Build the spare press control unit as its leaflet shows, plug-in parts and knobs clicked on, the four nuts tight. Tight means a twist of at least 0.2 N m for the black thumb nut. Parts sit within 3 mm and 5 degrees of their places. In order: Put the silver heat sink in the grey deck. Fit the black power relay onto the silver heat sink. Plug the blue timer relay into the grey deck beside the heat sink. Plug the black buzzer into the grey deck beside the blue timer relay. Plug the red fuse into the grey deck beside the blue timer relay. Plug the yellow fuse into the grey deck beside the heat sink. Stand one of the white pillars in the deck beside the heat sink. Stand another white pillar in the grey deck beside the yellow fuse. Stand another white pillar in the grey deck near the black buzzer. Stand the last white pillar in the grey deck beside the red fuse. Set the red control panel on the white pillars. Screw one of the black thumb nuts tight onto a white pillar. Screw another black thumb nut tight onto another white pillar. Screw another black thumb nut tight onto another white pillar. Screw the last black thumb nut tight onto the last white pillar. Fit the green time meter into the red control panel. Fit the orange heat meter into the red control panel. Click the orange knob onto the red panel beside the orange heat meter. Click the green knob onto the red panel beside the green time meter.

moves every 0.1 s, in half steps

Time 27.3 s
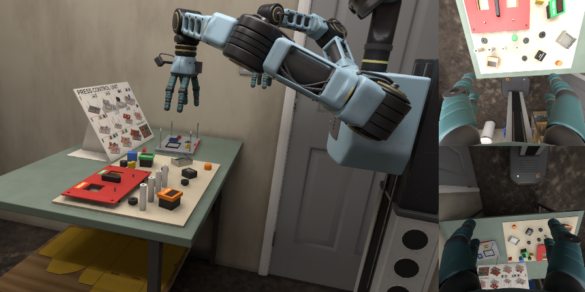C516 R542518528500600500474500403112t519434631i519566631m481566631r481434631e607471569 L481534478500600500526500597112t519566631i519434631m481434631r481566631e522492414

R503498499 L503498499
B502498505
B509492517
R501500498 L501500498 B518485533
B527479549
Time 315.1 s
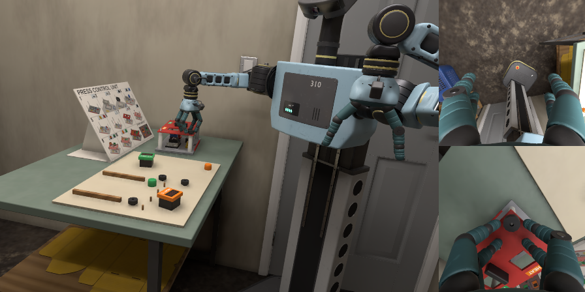C516 R477579585500600500425500434034t518475631i519525631m481525631r481475631e548524613 L580534403500600500409500541112t519566631i519434631m481434631r481566631e649509390

R502476501t500502500i500498500m500497500r500503500
R501454498500496500500t500507498i500491498m500490498r500510498
R496444482500474500500t500503499i500497499m500496499r500503499
R490454461500450500500t500499500i500500501m500501500r500499500e466498499
R485468444500430500500t500497501m500504501r500496501e454498499
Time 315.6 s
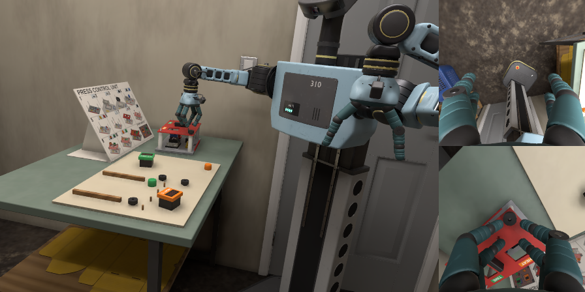C516 R476571583500600500434500425026t518479630i519521630m481520630r481480630e546522613 L580534403500600500409500541112t519566631i519434631m481434631r481566631e649509390

R483478437500420500500e448498498
R483486436500416500500e450494498
R486488434500414500500e449492496
R488492435500416500500e447496493
R490492436500416500500e448494491
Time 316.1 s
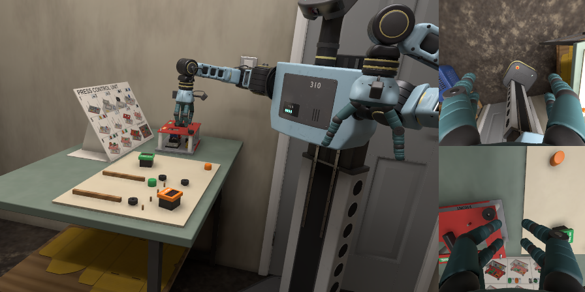C516 R472568569500600501488501401030t518477631i519523631m481523631r481477631e535521612 L580534403500600500409500541112t519566631i519434631m481434631r481566631e649510390

R492494436500416500500e449498489
R494494437500416500500
R496494435500416500500
R498494436498416499500
R500496437498416499500
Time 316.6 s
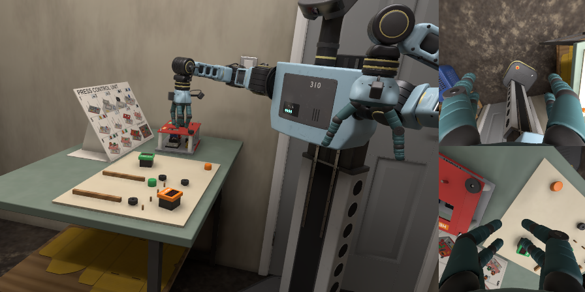C516 R471567555500600501549501413030t518477631i519523631m481523631r481477631e524520609 L580534403500600500409500541112t519566631i519434631m481434631r481566631e649510390

R500498437497416501500
R502498437499414502500e454496480
R502498437499414502500e453500478
R506498439500416500500
R506498437500416500500
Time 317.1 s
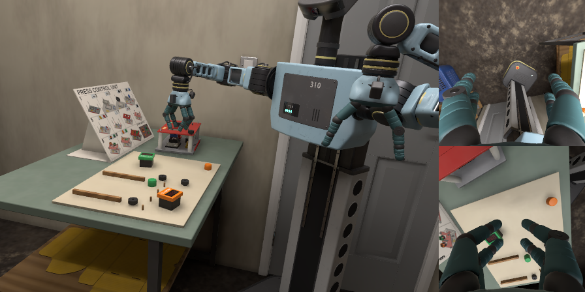C516 R470567542499600500591501458030t518477631i519523631m481523631r481477631e513519605 L580534402500600500409500541112t519566631i519434631m481434631r481566631e649510390

R508500437500416500500
R510502438498416499500
R512504439498416499500
R514506437498416499500
R514508437500416500500
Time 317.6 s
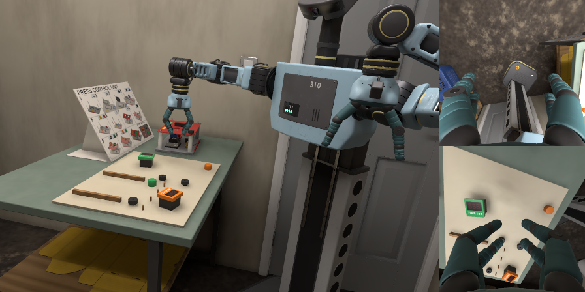C516 R472567528500600500598500519030t518477631i519523631m481523631r481477631e503517598 L580534402500600500409500541112t519566631i519434631m481434631r481566631e649510390

R516510438500416500500
R518512439500416500500
R520516439498416499500
R522520440498416499500
R522522440497416501500e463496454
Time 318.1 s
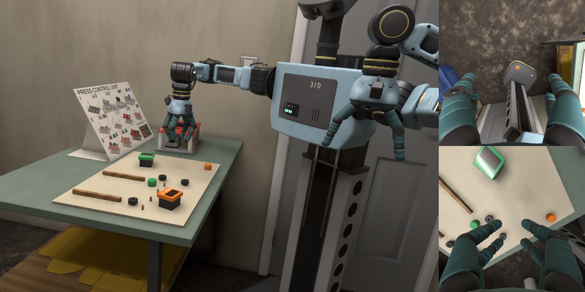C516 R476570515500600500568500573030t518477631i519523631m481523631r481477631e493517589 L580534402500600500409500541112t519566631i519434631m481434631r481566631e649510390

R524526441497416501500e463496452 Le501494503
R525530439497416501500e466498449
R526538439500416500500e464504444
R528546440500416500500e463508441
R530560442500418500500e468512443
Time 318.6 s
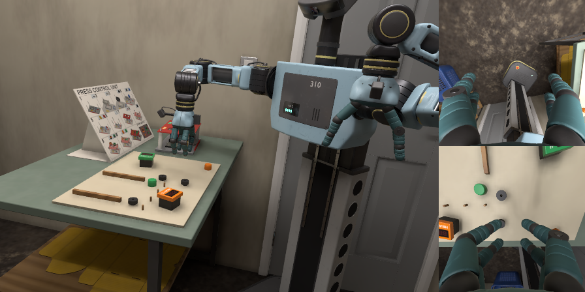C516 R481578501500600500512500599030t518477631i519523631m481523631r481477631e485517577 L580534402500600500409500541112t519566631i519434631m481434631r481566631e649509390

R528570448498426499500
R523570463498444499500
R516562478498466499500
R507542492497484501500
hold
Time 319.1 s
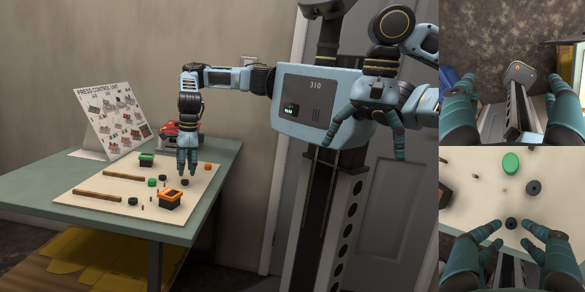C516 R485591494500600501474500597030t518477631i519523631m481523631r481477631e481521568 L580534402500600500409500541112t519566631i519434631m481434631r481566631e649510390

R502506501
hold
hold
hold
R501516503
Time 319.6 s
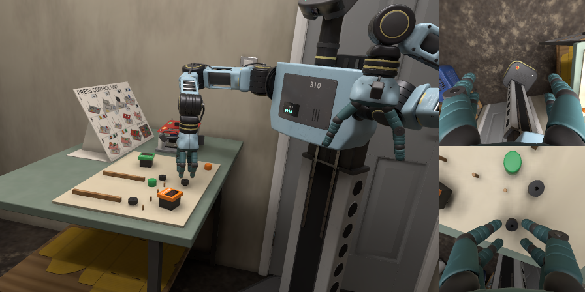C516 R485592493500600500474500596030t518477631i519523631m481523631r481477631e481521568 L580534402500600500409500541112t519566631i519434631m481434631r481566631e649510390

R501534503
R501546503
R502544501500500500500
R502530501
R502516501
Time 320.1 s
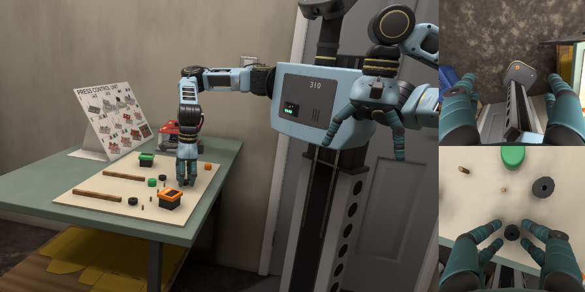C516 R485600493500600500474500596030t518477631i519523631m481523631r481477631e481524567 L580534402500600500409500541112t519566631i519434631m481434631r481566631e649510390

hold
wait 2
Rt500505500i500494500m500495500r500504500
hold
Rt500505500i500494500m500495500r500504500
Rt500505500i500494500m500495500r500504500
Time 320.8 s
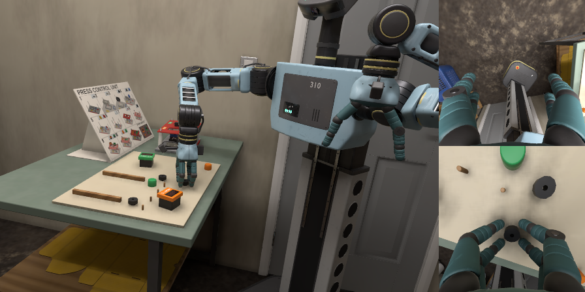C516 R485601493500600500474500596020t518481631i519518631m481518631r481481631e481524567 L580534402500600500409500541112t519566631i519434631m481434631r481566631e649510390

Rt500505500i500494500m500495500r500504500
Rt500505500i500494500m500495500r500504500
Rt500505500i500494500m500495500r500504500
Rt500505500i500494500m500495500r500504500
Rt500505500i500494500m500495500r500504500
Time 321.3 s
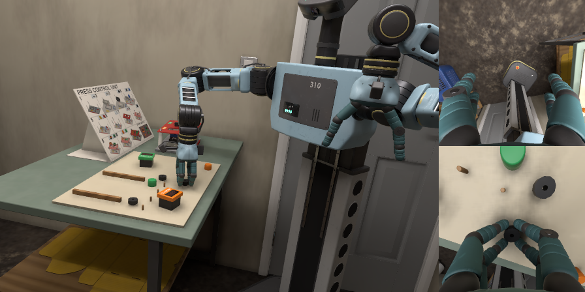C516 R485601493500600500474500596004t518489631i519510631m481512631r481486631e481524567 L580534402500600500409500541112t519566631i519434631m481434631r481566631e649510390

Rt500505500i500495499m500495500r500504500
Rt500505500m500495500r500504500
Rm500495500r500504500
Ri500498500r500504500
Rr500504501
